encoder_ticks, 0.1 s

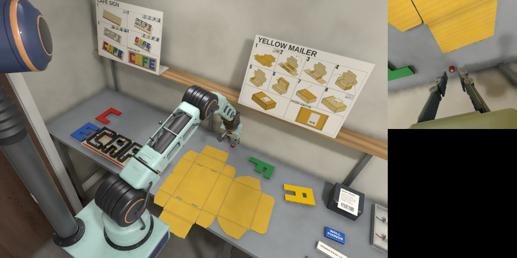R joints 7 62 3 73 -1 21 -5, 750 -53 833, 41 0 -91, 0 100 0, 33. Torso joints 394. Base. Camera -203 -332 1760, 66 36 -66, 52 -85 5
2125,2750,2084,2878,2033,2287,1992,33,394,0,0,2048

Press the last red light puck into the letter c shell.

2125,2772,2084,2854,2032,2289,1991,33,394,0,0,2048
